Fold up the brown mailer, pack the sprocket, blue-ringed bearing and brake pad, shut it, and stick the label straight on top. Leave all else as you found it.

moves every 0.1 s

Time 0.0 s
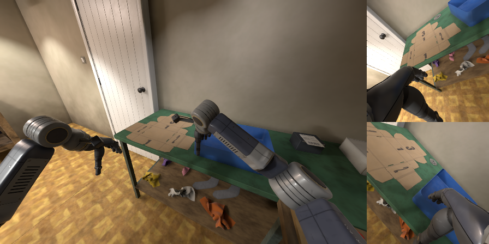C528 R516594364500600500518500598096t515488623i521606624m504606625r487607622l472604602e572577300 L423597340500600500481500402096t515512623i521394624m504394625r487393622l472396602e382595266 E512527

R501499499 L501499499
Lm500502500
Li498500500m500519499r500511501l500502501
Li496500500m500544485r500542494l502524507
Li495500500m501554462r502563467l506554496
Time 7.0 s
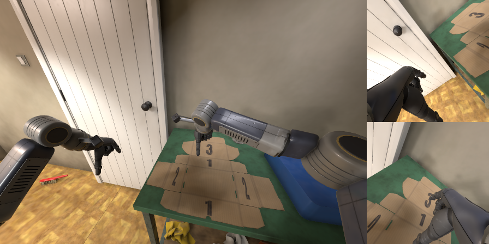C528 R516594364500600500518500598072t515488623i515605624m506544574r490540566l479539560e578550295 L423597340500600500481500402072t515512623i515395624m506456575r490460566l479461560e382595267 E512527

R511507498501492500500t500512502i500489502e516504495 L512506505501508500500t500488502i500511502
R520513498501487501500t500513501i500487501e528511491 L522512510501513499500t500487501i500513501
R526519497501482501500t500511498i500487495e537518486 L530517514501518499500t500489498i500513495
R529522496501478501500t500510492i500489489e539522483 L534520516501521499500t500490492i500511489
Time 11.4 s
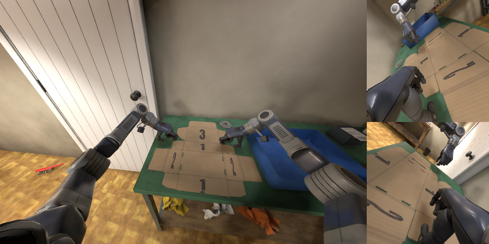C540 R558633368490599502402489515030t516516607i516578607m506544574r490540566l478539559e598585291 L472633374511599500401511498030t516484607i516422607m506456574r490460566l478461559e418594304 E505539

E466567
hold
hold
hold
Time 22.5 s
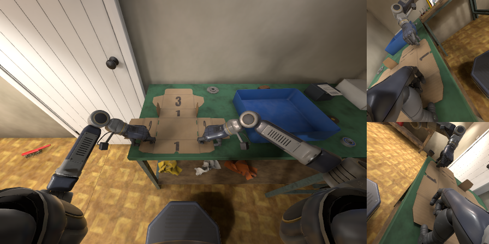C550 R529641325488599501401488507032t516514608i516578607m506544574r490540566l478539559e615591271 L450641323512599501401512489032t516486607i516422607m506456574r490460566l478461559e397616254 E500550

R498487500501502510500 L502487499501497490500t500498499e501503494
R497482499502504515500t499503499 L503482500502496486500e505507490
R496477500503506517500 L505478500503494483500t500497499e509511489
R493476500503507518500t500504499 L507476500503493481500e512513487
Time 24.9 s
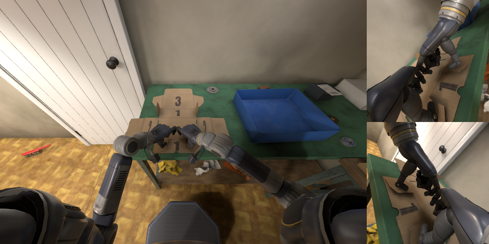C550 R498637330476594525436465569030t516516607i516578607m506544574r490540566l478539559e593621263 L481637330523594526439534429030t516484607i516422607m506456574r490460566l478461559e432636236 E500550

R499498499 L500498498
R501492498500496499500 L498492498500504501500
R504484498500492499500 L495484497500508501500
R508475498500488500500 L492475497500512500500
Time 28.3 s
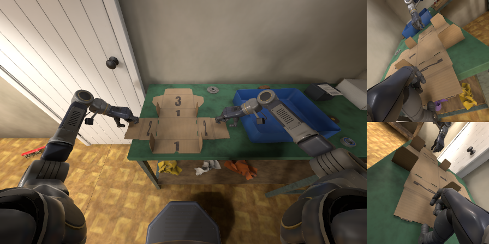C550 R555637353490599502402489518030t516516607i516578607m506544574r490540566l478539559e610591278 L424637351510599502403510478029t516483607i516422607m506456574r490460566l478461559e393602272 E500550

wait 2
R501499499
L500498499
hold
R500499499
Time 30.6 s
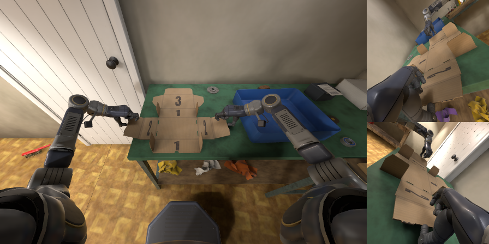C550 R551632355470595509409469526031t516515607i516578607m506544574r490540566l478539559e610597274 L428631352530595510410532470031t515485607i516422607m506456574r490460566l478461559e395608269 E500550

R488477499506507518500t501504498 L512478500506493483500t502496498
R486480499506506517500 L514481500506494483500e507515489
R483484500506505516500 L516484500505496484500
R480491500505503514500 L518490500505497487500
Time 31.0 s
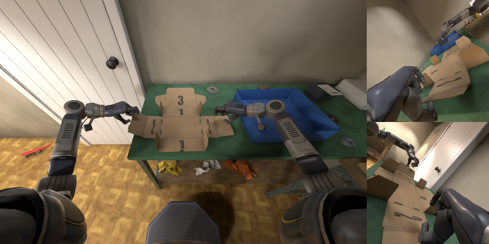C550 R544623355449584519421446529027t516519606i516578607m506544574r490540566l478539559e607606268 L435623353550584521422554467027t516481606i516422607m506456574r490460566l478461559e398613265 E500550

R481496499504501510500t500498500 L519496499504498490500t501501500
R481499498502500505500t500497501e493507500 L520500498502500494500t500502501
R481500498e497501503 L520500499501500498500
R479494499499501497500 L521494500499499503500
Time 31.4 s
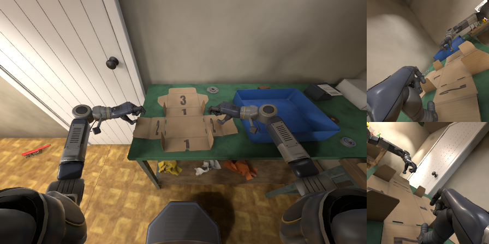C550 R535623355445581521425441529030t516516607i516578607m506544574r490540566l478539559e604610267 L444623353555580524426560468029t516483607i516422607m506456574r490460566l478461559e403618263 E500550

R476487500497502493500 L524487500497498507500t499501500
R470479501496504490500 L530479500496496510500
R464477501495507488500e511465527 L536477501495493512500e492486513
R459481501495510488500e508458532 L541481502494490511500e493485516
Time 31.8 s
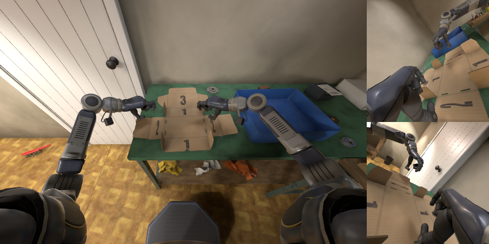C550 R522615356460590519419456538030t516516607i516578607m506544574r490540566l478539559e607600275 L457615354539590521421544458030t516484607i516422607m506456574r490460566l478461559e401615266 E500550

R456488502494513490500e501456536 L544488502494488510500
R456497502494515492500 L544497503495486509500
R462503502496515493500 L539503503496485507500
R477502501498510496500 L523502501497490503500
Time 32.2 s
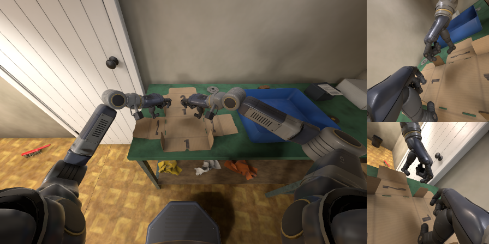C550 R505614356476595519423469556030t516516607i516578607m506544574r490540566l478539559e604582290 L474614355524595520427531440030t516484607i516422607m506456574r490460566l478461559e402610274 E500550

hold
R504498498499498500500 L497498498500502501500
R509496498499494499500 L492496497500506501500
R515493498499490498500e505495496 L485493497499511502500
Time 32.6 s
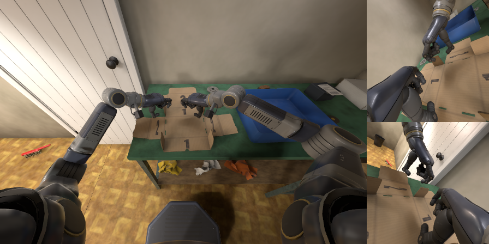C550 R507613356476596516421471553030t516516607i516578607m506544574r490540566l478539559e604581291 L472613355523596518423529443030t516484607i516422607m506456574r490460566l478461559e401609276 E500550

R521491497498485497500e505495496 L478491497498515503500
R528492496498482496500e504499496 L472492496497517505500
R532495495497482495500 L468495495497518506500
R537500495497483493500 L463500495497518506500
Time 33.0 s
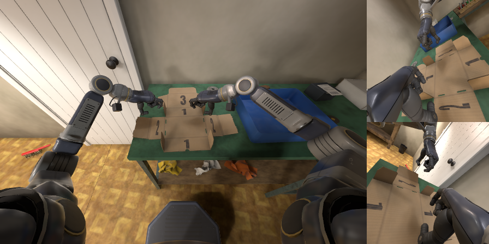C550 R520611354480598507408479532030t516516607i516578607m506544574r490540566l478539559e606580289 L459611353520598508409521464030t516484607i516422607m506456574r490460566l478461559e397601279 E500550

R539504495498483493500 L461504495497516507500
R538504496498485493500e502494500 L462504495498514507500e492482505
R533501496498487493500e501490502 L467501495499513507500e493481506
R523489496499488494500e499485506 L477489496499512506500e496479510
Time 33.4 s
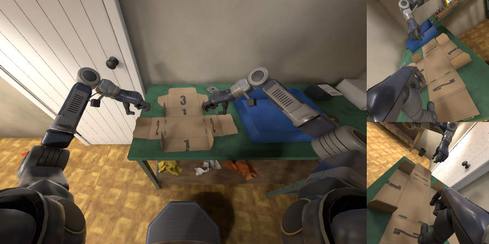C550 R535612353489599501401489512030t516516607i516578607m506544574r490540566l478539559e608578288 L443612351511599502402511484030t516484607i516422607m506456574r490460566l478461559e394595280 E500550

R513478496500489495500 L487478496499511505500e499477514
R506477497500492496500 L494477497499508503500e500480512
R502483498499495498500 L499482498500505502500
R500491499 L500490499500502501500
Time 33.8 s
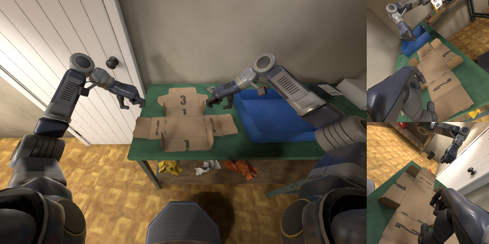C550 R538603352493600500400493501030t516516607i516578607m506544574r490540566l478539559e606571291 L441603350507600501400507495030t516484607i516422607m506456574r490460566l478461559e393586285 E500550

R500496499
R500499499
hold
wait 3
L500500498
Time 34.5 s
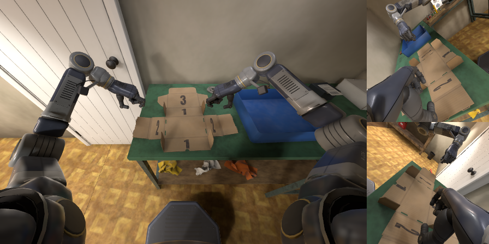C550 R538603352493600500400493501030t516516607i516578607m506544574r490540566l478539559e606571291 L441603350507600500400507494030t516484607i516422607m506456574r490460566l478461559e393586285 E500550

hold
hold
hold
L506503499t499506508i499492512
L513507499500499501500t500511515i499485518
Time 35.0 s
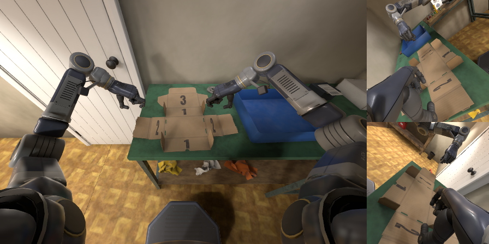C550 R538603352493600500400493501030t516516607i516578607m506544574r490540566l478539559e606571291 L442604350507600500400507494032t515485609i515419612m506456574r490460566l478461559e394586285 E500550

L522512500500498501500t500521515i500481514
L529516500500498502500t501521508i501485504
L535519500500498502500i500490499e511509506
L537520500500497502500t500506499e511508506
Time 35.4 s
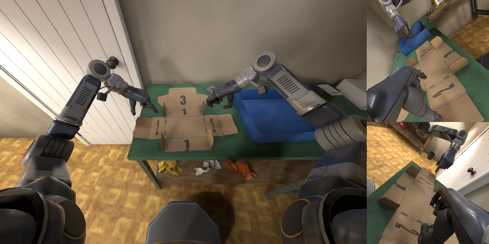C550 R538603352493600500400493501030t516516607i516578607m506544574r490540566l478539560e606571291 L453611350504600500400504491068t516509624i515397624m506456574r490460566l478461559e397590287 E500550

L537520500500497502500t499503499
L535520500500497502500
L529521500
L523521499501498501500
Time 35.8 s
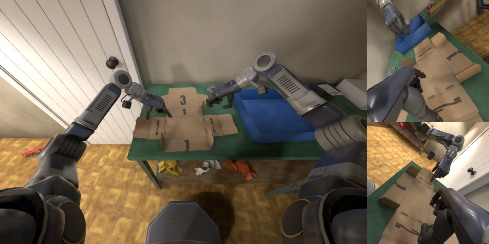C550 R538603352493600500400493501030t516516607i516578607m506544574r490540566l478539559e606571291 L468620351501600499401501487072t515512623i515394624m506456574r490460566l478461559e403594290 E500550

L513522499
L505522499
L501522499e502508496
L500520499
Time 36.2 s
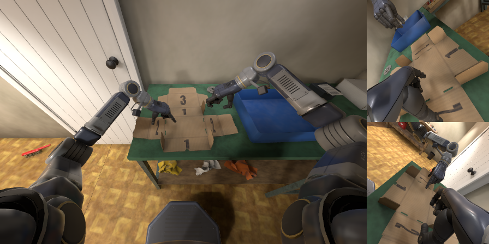C550 R538603352493600500400493501030t516516607i516578607m506544574r490540566l478539559e606571291 L472630351501600500401501486072t515512623i515394624m506456574r490460566l478461559e405599288 E500550

L499517499
L499514499
L500511499
L500509499
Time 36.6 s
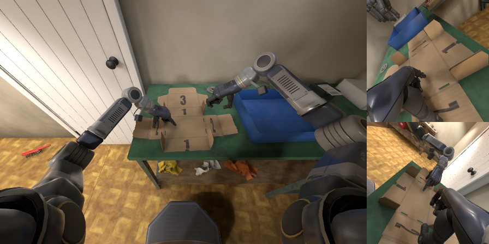C550 R538603352493600500400493501030t516516607i516578607m506544574r490540566l478539560e606571291 L472637351501600500401501486072t515512623i515394624m506456574r490460566l478461559e406602287 E500550

L499507499
L499504499
L496503499
L493503499500501500500i501500500
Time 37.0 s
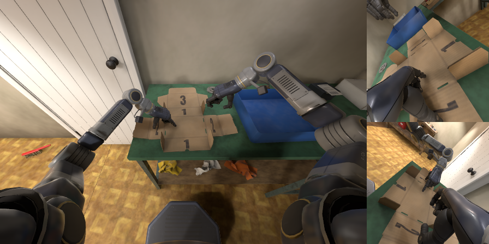C550 R538603352493600500400493501030t516516607i516578607m506544574r490540566l478539560e606571292 L472638351501600500401501486072t515512623i515394623m506456574r490460566l478461559e406603287 E500550

L487503499500502500500
L482503499499502499500
L479503498499502499500
L480503498500502499500i500502501
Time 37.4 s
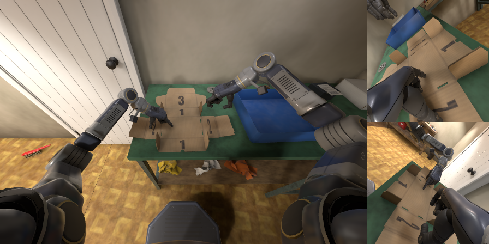C550 R538603352493600500400493501030t516516607i516578607m506544574r490540566l478539559e606571292 L466638351500600500401500489072t515511623i515393623m506456574r490460566l478461559e404603285 E500550

L484503499500502499500e494498496
L489502499
L493497499t500501499
L497490499
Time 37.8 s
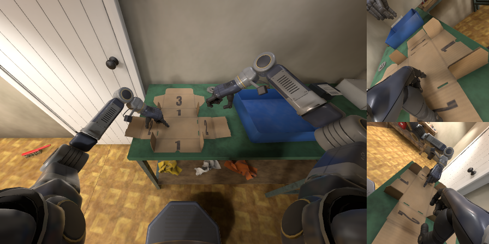C550 R538603352493600500400493501030t516516607i516578607m506544574r490540566l478539559e606571292 L461638351500600500400500491071t515511623i515394624m506456574r490460566l478461559e402602284 E500550

L499485499t500502499
L500484498t500501500
L500490498i500499500
hold
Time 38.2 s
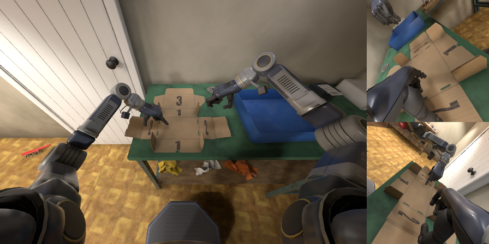C550 R538603352493600500400493501030t516516607i516578607m506544574r490540566l478539559e606571291 L461633350501600500400501491072t515513622i515395624m506456574r490460566l478461559e402600285 E500550

hold
hold
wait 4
R502502499 L496496499t500490502i500504501
R505504499500501500500 L491493499500499499500t500484501i500512501
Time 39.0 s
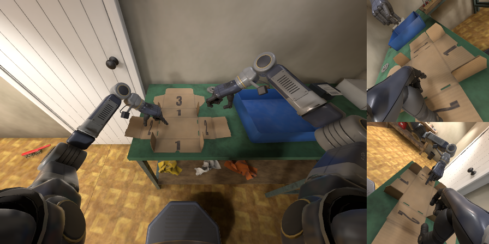C550 R538604352493600500400493501030t516516607i516578607m506544574r490540566l478539559e606571291 L461632350501600500400501491068t515510623i515398625m506456574r490460566l478461559e401600285 E500550

R509507500500503500500 L484487499501498498500t500483497i500512500
R512509500501504501500 L478484499501498497500t500487492i500508498
R513511501501504501500 L473486499500498497500t501487483i500510487
R514512501500504501500 L470490499500497497500t500492488i500512483e488496490
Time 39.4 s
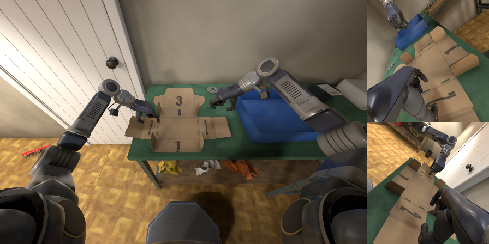C550 R543608353492600501401492506030t516516607i516578607m506544574r490540566l478539560e608574288 L452626350505600501401505488039t516489615i515414622m506456574r490460566l478461559e398599282 E500550

R515513501500504501500 L467495499500496496500t500496492e488498488
R514512501500504501500 L466499499500496496500t499499497e491500488
R514512501500504501500 L466500498501497497500t500496499i500502501m500500499r500500499
R513513501501504501500 L467500498501497497500t500500501i500499500m500501500r499500500
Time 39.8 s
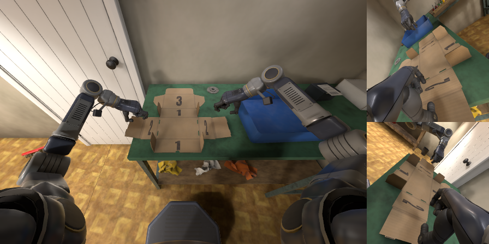C550 R549614354490600501401490512030t516516607i516578607m506544574r490540566l478539559e611578284 L437625350511599502402511482029t516484607i516422609m506456574r490460566l478461559e393599276 E500550

R511515500501503501500 L472501499500497497500t501500500i500500499m500501500
R508516500500502501500e501507496 L477502500500498498500t500501499m500500501r500500501
R506517500500502501500e501507496 L484504501500499499500
R505517499e500509496 L491506501500499499500
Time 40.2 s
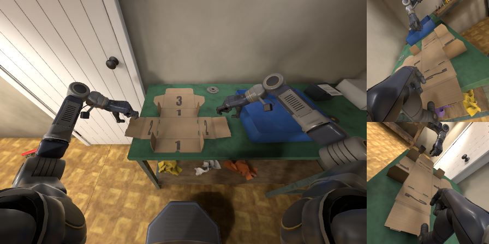C550 R553620355489599502402488516030t516516607i516578607m506544574r490540566l478539560e612582282 L427626350514599503403515479029t516484607i516422608m506457575r490460566l478461560e392599273 E500550

R504518499500501501500e498510497 L496507501501499499500
R504519499500501501500 L497508502501499499500
R504518499501501501500 L497507502500499499500m500500499
R504516499501501501500 L497506502
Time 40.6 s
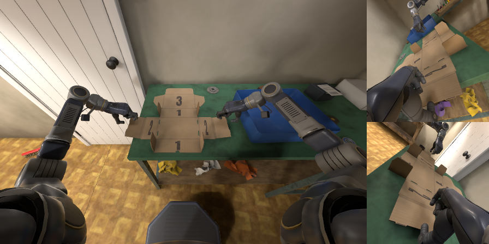C550 R555629355487599502402487517030t516516607i516578607m506544574r490540566l478539559e611587280 L425630351516599503404516478029t516484607i516422608m506456575r490460566l478461560e392600273 E500550

R503512500 L498505501500500499500
R501507500 L499503500
R500503499
hold
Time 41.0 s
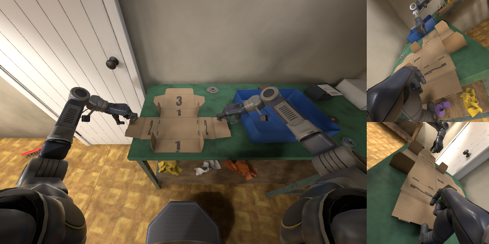C550 R555633355487599503403486518030t516516607i516578607m506544574r490540566l478539560e611589279 L425632352517598503404517478029t516484607i516422608m506456574r490460566l478461560e393601273 E500550

R500499498500501500500
R500499499
hold
R500500499 L500500499
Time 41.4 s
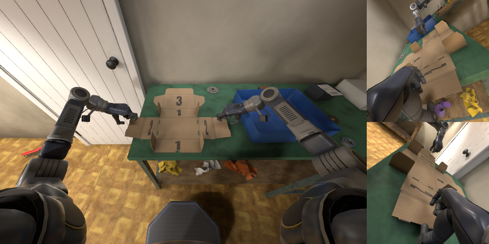C550 R555633355487599503403486519030t516516607i516578607m506544574r490540566l478539559e611589279 L425632352517598503404517478029t516484607i516422608m506456574r490460566l478461560e393601273 E500550

R500503499500500501500 L501503499501500499500
R501508499 L502507500501500498500
R501512499500500501500 L503510500501500498500
R501513499e498505500 L504511499501500498500
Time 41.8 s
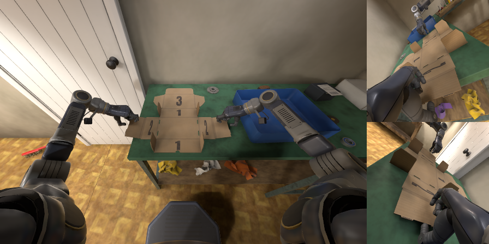C550 R556637355485599502403485519030t516516607i516578607m506544574r490540566l478539559e610591278 L426635352519598505404520478029t516484607i516422608m506456574r490460566l478461560e394602273 E500550

R500510499501500501500e499503500 L502509499
R499505499 L501505499
R497501499500500500500 L503501499
R495500499 L505499499
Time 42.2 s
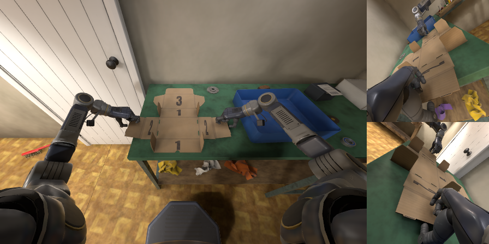C550 R555639355485599503403485519030t516516607i516578607m506544574r490540566l478539559e610592278 L427637352520598505405521478029t516484607i516422608m506456574r490460566l478461560e395604272 E500550

R494499499 L506499499
R495498499 L506499499
R497495499501502503500t499500500 L504499500500498500500
R497491499502504506500 L503498500500496499500e498499498
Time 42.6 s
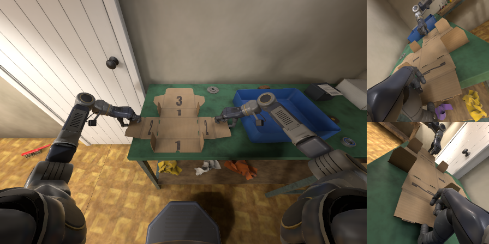C550 R553638355482598504404482521031t516515607i516578607m506544574r490540566l478539559e610593278 L429637353520598505405521476030t516485607i516422608m506456574r490460566l478461560e395605272 E500550

R498489500502504507500 L503494500500496497500
R498489500502503507500 L503491500501497494500
R497489500502503507500 L503490499502497493500
R496490500502504507500 L503490499502497493500
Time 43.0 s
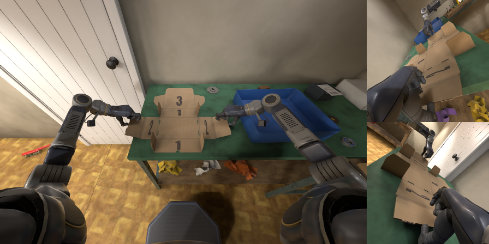C550 R552633355473596508407472525031t515515607i516578607m506544574r490540566l478539559e610595275 L429633353527596508408528472030t516484607i516422608m506456574r490460566l478461560e395605270 E500550

R497494499 L502493499t501499500
Rt501502499
R499499499
hold
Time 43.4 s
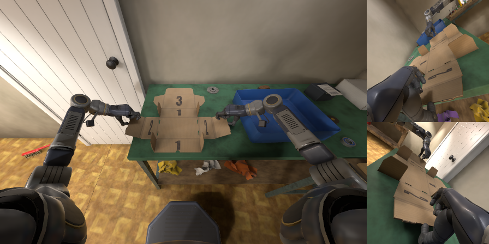C550 R552632355471595509408470526029t515517607i516578607m506544574r490540566l478539559e610597273 L430632353529595509409531471030t516484607i516422608m506456574r490460566l478461560e395606270 E500550

Rt501501500
R498498499500500502500 L502498499501499498500
R495490500502503508500t501500500 L506490500503496492500
R491482500505505514500 L510482500505494486500
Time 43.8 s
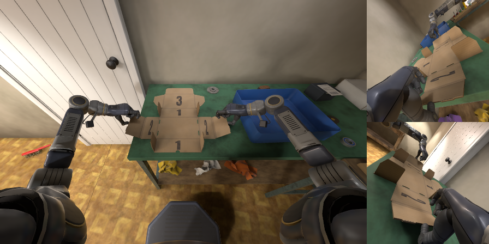C550 R551629356464593511412462528030t516516607i516578607m506544574r490540566l478539559e610598272 L431629354536592513413538468030t516484607i516422608m506456574r490460566l478461560e395608268 E500550

R488480499506505516500e496518487 L513481499506495484500
R486484499506505515500e494518488 L515484499506496484500t501499499
R483490500505503513500e491518492 L518490499505497487500t501499499
R479496499504501510500e489516496 L521496499503499490500
